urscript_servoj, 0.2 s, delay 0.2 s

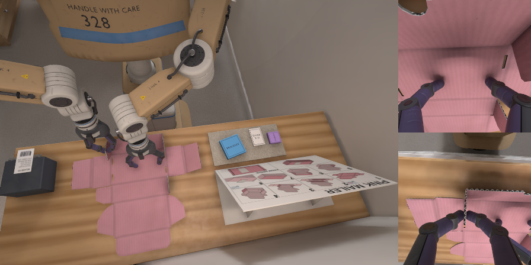R joints 95 11 -117 112 -66 -19 98, 362 -138 61, 25 0 -97, -1 100 0, 0, tips 0 -7 146, 0 8 147. L joints 78 -15 -103 55 -71 -16 70, 422 -5 19, 21 0 -98, 0 100 -1, 68, tips 0 42 146, 0 -42 146. Torso joints 564. Base. Camera 618 104 754, -37 13 -92, 16 98 7
servoj([1.6641, 0.1998, -2.0449, 1.9499, -1.1485, -0.3370, 1.7092]) # right
rq_move(255) # right
set_thumb([0.000, -0.007, 0.146]) # right
set_index([0.000, 0.008, 0.147]) # right
servoj([1.3577, -0.2665, -1.7929, 0.9544, -1.2358, -0.2848, 1.2241]) # left
rq_move(118) # left
set_thumb([0.000, 0.042, 0.146]) # left
set_index([0.000, -0.042, 0.146]) # left
set_torso([0.564])
set_base([0.000, 0.000, 0.0000])

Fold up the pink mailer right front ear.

servoj([1.7310, 0.3052, -1.9950, 2.0142, -1.1364, -0.2911, 1.6574]) # right
rq_move(209) # right
set_thumb([0.000, -0.023, 0.145]) # right
set_index([0.000, 0.022, 0.146]) # right
servoj([1.3312, -0.2763, -1.8175, 0.9173, -1.2097, -0.2816, 1.1992]) # left
rq_move(96) # left
set_thumb([0.000, 0.045, 0.147]) # left
set_index([0.000, -0.050, 0.148]) # left
set_base([0.000, 0.000, 0.0001])
